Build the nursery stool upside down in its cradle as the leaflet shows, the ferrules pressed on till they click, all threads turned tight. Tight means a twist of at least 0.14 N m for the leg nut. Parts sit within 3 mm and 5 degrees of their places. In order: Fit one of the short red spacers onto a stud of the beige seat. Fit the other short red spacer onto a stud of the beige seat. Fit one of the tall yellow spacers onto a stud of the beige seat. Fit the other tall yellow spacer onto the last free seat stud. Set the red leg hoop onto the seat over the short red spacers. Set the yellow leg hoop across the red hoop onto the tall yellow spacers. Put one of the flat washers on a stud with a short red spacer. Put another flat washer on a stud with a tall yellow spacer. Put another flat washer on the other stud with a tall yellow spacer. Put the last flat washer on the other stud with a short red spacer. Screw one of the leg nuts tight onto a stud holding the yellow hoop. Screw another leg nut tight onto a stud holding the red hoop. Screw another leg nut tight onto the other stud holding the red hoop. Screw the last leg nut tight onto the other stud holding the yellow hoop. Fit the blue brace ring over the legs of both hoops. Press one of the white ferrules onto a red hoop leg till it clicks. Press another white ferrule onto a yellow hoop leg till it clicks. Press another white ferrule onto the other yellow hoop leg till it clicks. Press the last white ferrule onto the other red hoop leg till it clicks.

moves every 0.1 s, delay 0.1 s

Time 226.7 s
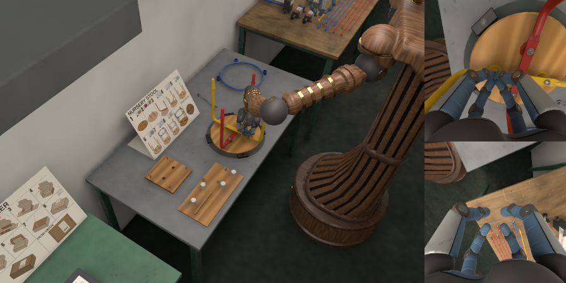C549 R665796771500600500513500599040t500470679i530500679m500530679r471500678e768739762 L551876597500600500403500474006t500513679i513500679m499487679r487500679e561749510

L501503499500550499500
L501503499500550500500e492484517
L501503498500550500500t500500501i499500500m500501500r501501500
L501502498500544500500i499500499m499501500
L500499498500525500500i498500499m499502499
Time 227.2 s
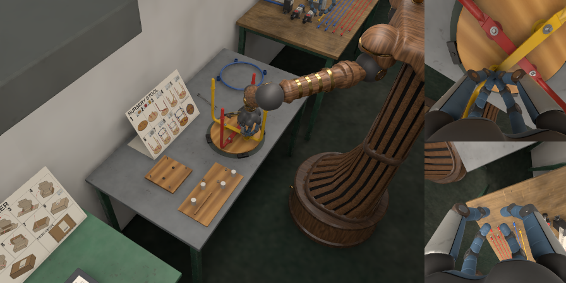C549 R666796771500600500513500599040t500470679i530500679m500530679r471500678e768739762 L551876597500600500423500564006t500513679i513500679m500487679r487500679e557738518

L500497498500502500500t500498499m500503498r502500499e503509493
L500497498500477500500t500497498i497500498m501504498r503500498e508523481
L501499498501460500500t500498498i499500499m501502499
L501500499501454500500t500499499m501501500r501499499
L500499500500452500500i499500500m501500500e506518491
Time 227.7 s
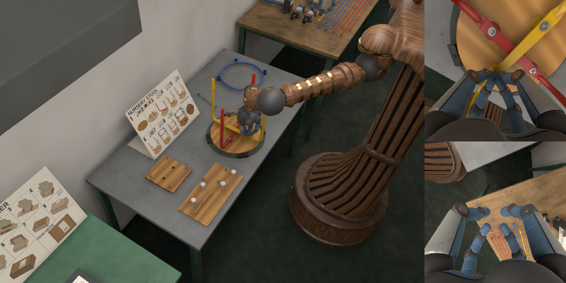C549 R665796771500600500513500599040t500470679i530500679m500530679r471500678e769739761 L551875597500600500416500554005t500512679i512500679m500488679r488500679e559743512

L500500500499451500500t500499500i499500500
L501500500500451500500r501500500
L501500499500451500500i499500500m500501500
L501500499500451500500r501500500e508521493
L501500499500452500500t500500499
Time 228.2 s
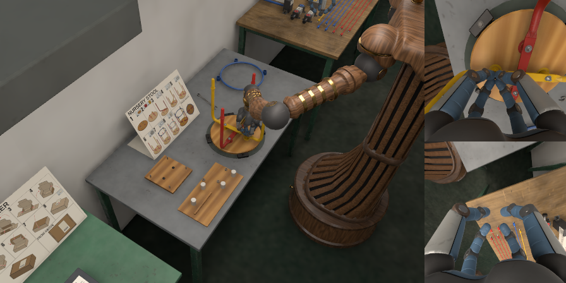C549 R665796771500600500513500599040t500470679i530500679m500530679r471500678e769739762 L551875597501600500407501463006t500513679i513500679m500487679r487500679e564755506

L501499500500452500500m500501499
L500500499499456501500
L500504500499474501500t500499500
L501507499500497500500
L501505499500523500500
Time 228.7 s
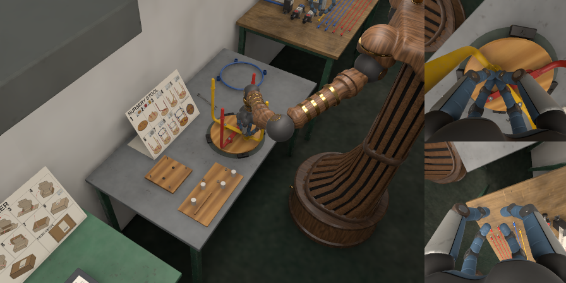C549 R665796771500600500513500599040t500470679i530500679m500530679r471500678e769739761 L551875597500600500461500408007t500513679i513500680m500487679r487500679e569766502

L501504499500541500500t500498499i499500499m500502499r501500499e487479511
L500503499500549500500i498500498m500503499r502500499
L500503499500550500500t500497499r503499498
L501503499500550500500t500496499i497500498m501504499
L501503498500551499500t500496498i496501498m501505498r504498498
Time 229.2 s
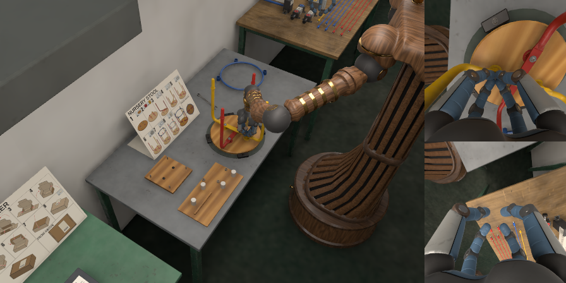C549 R665796771500600500513500599040t500470679i530500679m500530679r471500678e768739762 L551876597500600500411500455007t500513679i513500679m500487679r487500679e564756506

L501503498500550499500t500495498i496501499m502506498e489478516
L501503499500550500500
L501503499500550500500
L501504498500550500500
L500503498500545500500
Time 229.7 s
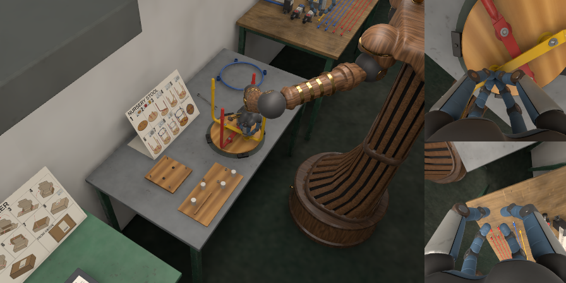C549 R666796771500600500513500599040t500470679i530500679m500530679r471500678e768739762 L551876597500600499411500546005t500512679i513500679m500487680r488499679e559744513

L500499498500527499500e495488511
L501497498501505499500
L501497499501479500500t500501500i500500499m499500499r500501501
L500498499500460500500i500500499
L500500498500452500500i499500500m499500499r500501500
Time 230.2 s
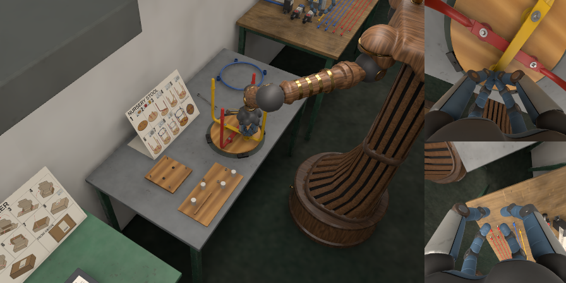C549 R665796771500600500513500599040t500470679i530500679m500530679r471500678e768740762 L551875597500600500427500569005t500512679i512500679m501487680r488499679e558740515

L501500499500451500500i499500500e506519491
L501500499500451500500i499500500
L500500500500451500500
L501500499500451500500
L501500499499452500500e508522493
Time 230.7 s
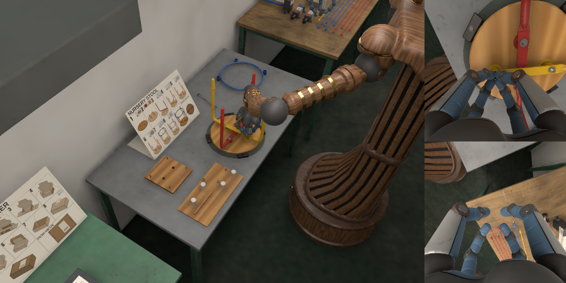C549 R665796771500600500513500599040t500470679i530500679m500530679r471500678e769739761 L551875597501600500402501482007t500513680i513500679m500487679r487500679e563751507

L501500500500452500500
L501500500500451501500e509522494
L500500499499456501500m500501500
L500504499500474500500
L500507499500497500500
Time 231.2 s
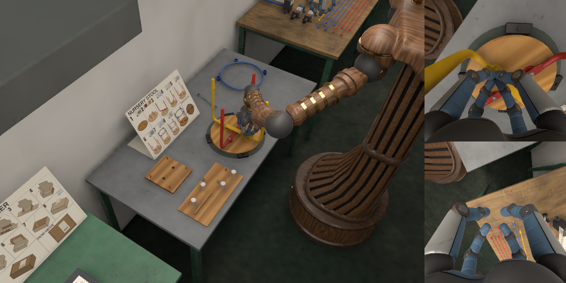C549 R665796771500600500513500599040t500470679i530500679m500530679r471500678e769739761 L551875597500600500455500411007t500513680i513500679m500487679r487500679e568763502

L501504499500523500500t500499499
L501503499500542500500t500498499m500502499
L500504499500549500500t500497498i498500499m501503498r502499499e487477512
L500503499500550500500i498501499m502504498r503499499e487476514
L501503499500550500500t500496498i497501498
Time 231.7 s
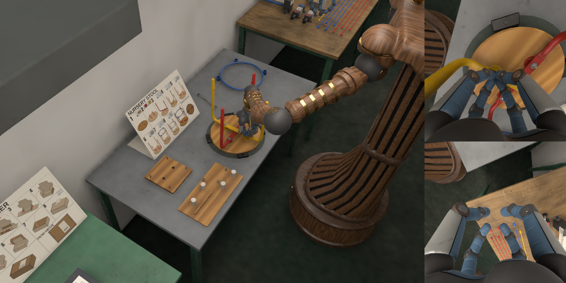C549 R666796771500600500513500599040t500470679i530500679m500530679r471500678e768739762 L551876597500600500421500439007t500513679i513500679m499487679r487500679e565758505

L501503498500550500500t500496498m503505498r504499498
L501503498500550500500t500495498i496502498m503506498
L500503498500550500500e490480516
L500503498500550499500
L501503498500550499500
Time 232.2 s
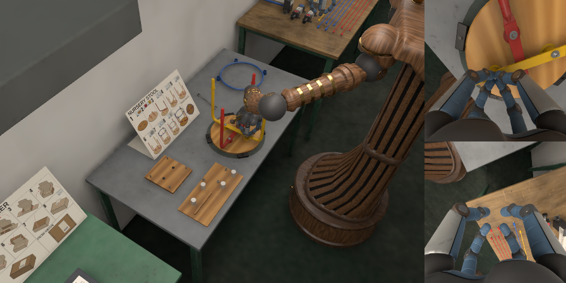C549 R666796771500600500513500599040t500470679i530500679m500530679r471500678e768739762 L551876597500600500404500529005t500512679i513500679m501487680r488501679e560745512

L501502498500546500500e493485516
L500499498500527500500
L500497499500504500500t500503501i501498501m499500499r499500500
L500498499501479500500t500505502i501499501r498500501
L501499499501462500500t500503501r499500501
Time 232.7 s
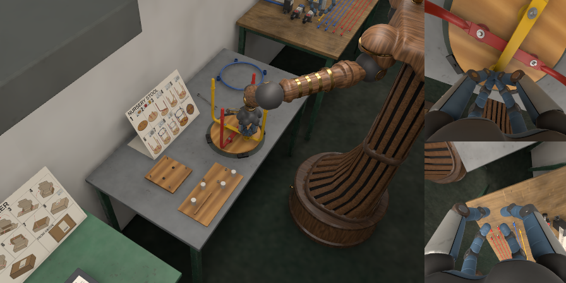C549 R665796771500600500513500599040t500470679i530500679m500530679r471500678e768739762 L551875597500600499436501577003t500510678i512501679m501488679r489500678e557738517

L501499498500471500500t500500501e503510494
Lt500499500
L500499500r501500499
hold
L500499499500498500500
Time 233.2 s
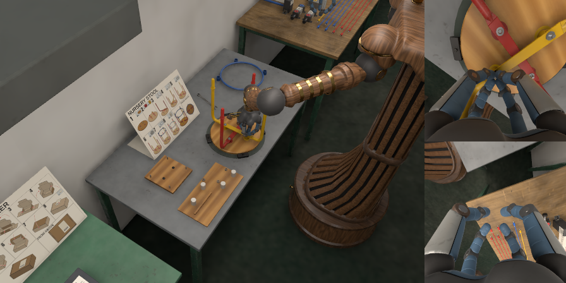C549 R665796771500600500513500599040t500470679i530500679m500530679r471500678e769739761 L551875597500600500412500548006t500513680i513500680m500487679r487500680e559742514

L501499499500481500500
L501500499500462500500
L501500499500453500500e506519491
L500500499500451500500
L501500500500451500500
